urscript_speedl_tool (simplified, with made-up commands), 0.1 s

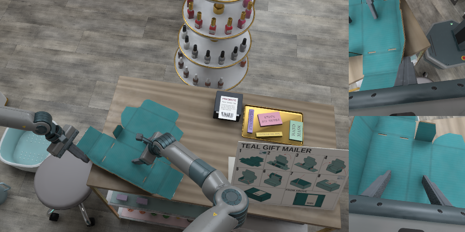R -164 1320 521, -45 86 23, 46 0 89, 90. L -393 1301 481, 44 86 -24, -46 0 -89, 0. Base. Camera 1339, -1 88 47, 100 1 0

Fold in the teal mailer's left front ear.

right: speedl(in_tool([0.000, 0.000, 0.000, 0.00, 0.00, 0.00]), a=5)
right: rq_move(76)
left: speedl(in_tool([0.090, -0.106, 0.056, 0.00, 0.00, 0.00]), a=5)
left: rq_move(255)
set_base([0.000, 0.000, 0.00])
